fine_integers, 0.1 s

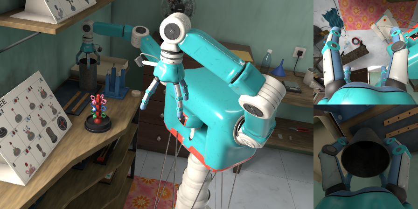R 301 -748 982, 0 0 -100, 96 -29 0, 102, tips 0 -59 123, 57 0 123, 0 56 123, -56 0 123. L 413 204 1260, 0 0 -100, 0 -100 0, 126, tips 0 73 123, 73 0 123, 0 -73 123, -73 0 123. Base. Camera 864 817 1679, -49 -72 -49, -85 51 10
30115,-74760,98220,25229,18699,74,10153,0,-5911,12342,5650,0,12350,0,5582,12303,-5574,0,12308,41265,20374,126029,31388,-24,-38,12610,0,7272,12312,7280,0,12308,0,-7279,12309,-7280,0,12308,0,0,0

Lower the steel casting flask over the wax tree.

30105,-74759,98226,25225,18704,71,7983,0,-2796,12045,1468,0,11649,0,1235,11496,-1244,0,11501,41279,20377,126023,31388,-24,-45,12610,0,7273,12312,7280,0,12308,0,-7279,12309,-7280,0,12308,2,-4,0
